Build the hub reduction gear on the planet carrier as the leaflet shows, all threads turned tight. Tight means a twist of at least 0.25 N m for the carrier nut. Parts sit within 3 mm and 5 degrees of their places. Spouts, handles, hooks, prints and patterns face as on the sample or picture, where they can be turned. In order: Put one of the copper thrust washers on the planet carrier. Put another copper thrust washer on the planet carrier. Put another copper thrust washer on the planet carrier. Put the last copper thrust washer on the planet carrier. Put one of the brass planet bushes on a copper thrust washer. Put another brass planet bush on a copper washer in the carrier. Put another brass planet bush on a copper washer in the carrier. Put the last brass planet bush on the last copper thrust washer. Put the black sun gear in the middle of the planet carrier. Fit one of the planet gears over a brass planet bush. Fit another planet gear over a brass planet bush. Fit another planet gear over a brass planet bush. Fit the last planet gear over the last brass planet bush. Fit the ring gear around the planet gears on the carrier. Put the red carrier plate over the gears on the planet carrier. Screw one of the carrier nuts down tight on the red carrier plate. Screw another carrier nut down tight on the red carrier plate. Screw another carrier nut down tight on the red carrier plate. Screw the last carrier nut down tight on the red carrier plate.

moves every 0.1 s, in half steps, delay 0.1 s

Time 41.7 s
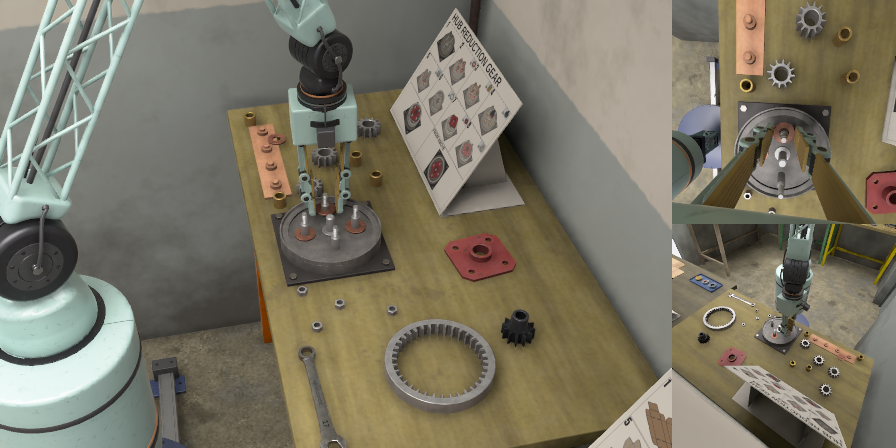C541 R492766580500600500599500512041e443579546

R500510500
R500510500
R500512500
R500508500
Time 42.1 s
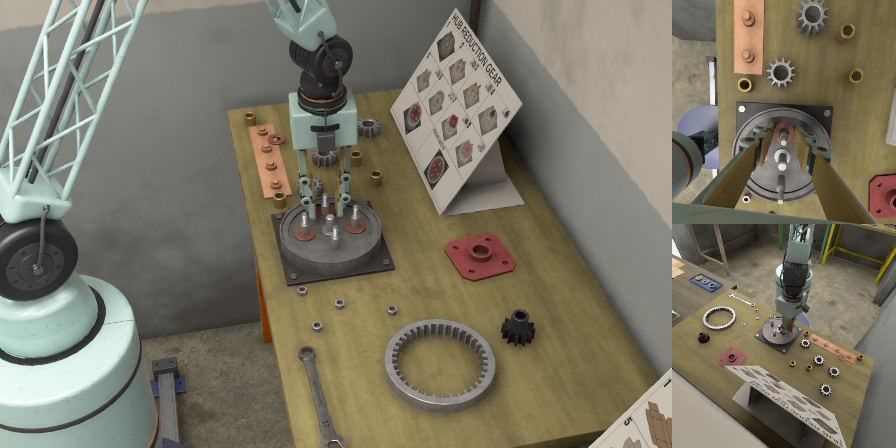C541 R492768580500600500599500512041e445580547

hold
hold
R500502500500500500509
hold
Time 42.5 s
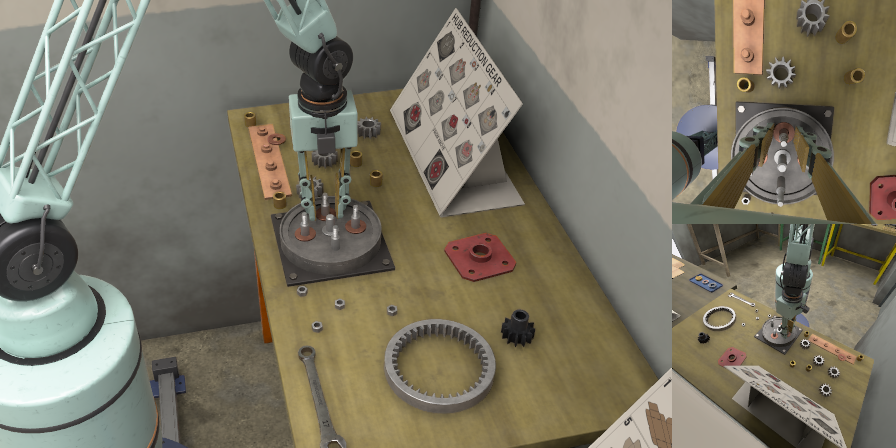C541 R492769580500600500599500512041e446581548

hold
hold
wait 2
R500480500
R500456500
